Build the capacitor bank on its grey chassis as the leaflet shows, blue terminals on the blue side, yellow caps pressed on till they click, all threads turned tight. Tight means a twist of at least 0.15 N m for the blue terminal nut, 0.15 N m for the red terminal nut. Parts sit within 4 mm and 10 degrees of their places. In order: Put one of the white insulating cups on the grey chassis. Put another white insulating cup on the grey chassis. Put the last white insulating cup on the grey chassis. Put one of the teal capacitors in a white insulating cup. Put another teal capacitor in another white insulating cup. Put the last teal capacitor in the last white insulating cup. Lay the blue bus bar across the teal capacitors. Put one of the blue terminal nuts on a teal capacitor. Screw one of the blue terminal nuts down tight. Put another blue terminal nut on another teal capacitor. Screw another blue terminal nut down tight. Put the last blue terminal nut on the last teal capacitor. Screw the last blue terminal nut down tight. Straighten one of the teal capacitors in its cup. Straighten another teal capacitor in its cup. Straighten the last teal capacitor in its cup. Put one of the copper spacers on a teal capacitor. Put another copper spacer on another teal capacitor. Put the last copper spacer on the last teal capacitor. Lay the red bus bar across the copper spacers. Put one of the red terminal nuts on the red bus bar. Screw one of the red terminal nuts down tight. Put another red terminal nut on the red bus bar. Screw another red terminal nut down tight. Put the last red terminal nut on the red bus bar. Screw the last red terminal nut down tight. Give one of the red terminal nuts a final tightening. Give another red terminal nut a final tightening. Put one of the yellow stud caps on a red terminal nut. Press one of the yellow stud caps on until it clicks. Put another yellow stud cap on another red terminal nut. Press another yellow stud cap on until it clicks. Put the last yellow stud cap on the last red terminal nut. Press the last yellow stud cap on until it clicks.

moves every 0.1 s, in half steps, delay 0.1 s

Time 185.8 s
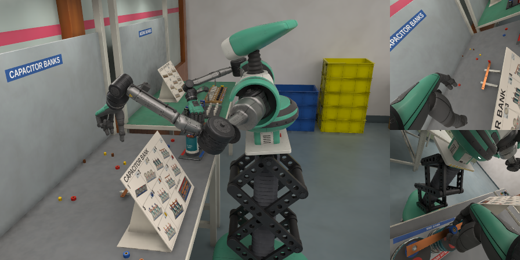C521 R504663690500600500542500409013t517527624i515567625m506545569r490542562l478540556e563595744 L428612532500600500565500424073t515497625i524409626m506409626r490460566l479461559e514602501

Rt485504500i513495500
Rt487507500i511493500
Rt495508500i504492499
Rt504511499i498490498
Rt509512498i494488496
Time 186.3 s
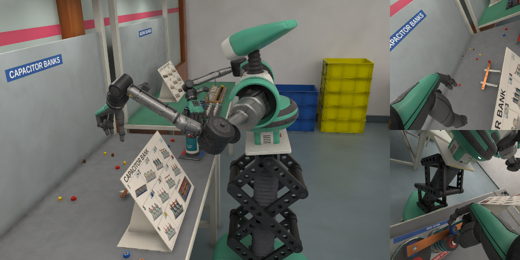C521 R504663690500600500542500409002t502534624i530558625m506545569r490542562l478540556e563595744 L428612532500600500565500424073t515497625i524409626m506409626r490460566l479461559e514602501

Rt511508499i495492497
Ri495494498
hold
Rt508508498i495494497
Rt509509497
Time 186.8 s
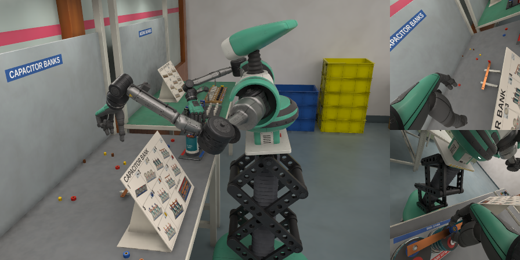C521 R504663690500600500542500409001t508534625i525557625m506545569r490542562l478540556e563595744 L428612532500600500565500424073t515497625i524409626m506409626r490460566l479461559e514602501

Rt509509496i495493496
Rt509510496
Rt508510496i496491496
hold
Rt500498500i497502501
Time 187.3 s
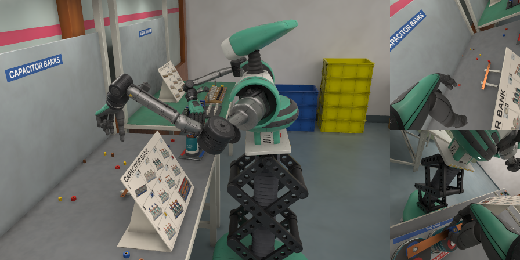C521 R504663690500600500542500409004t516533624i519560624m506545569r490542562l478540556e563595744 L428612532500600500565500424073t515497625i524409626m506409626r490460566l479461559e514602501

Rt498495500i498505501
Rt498493500i499506500
Rt497495500i502504500
Rt493499500i507500500
Rt489504500i511496500
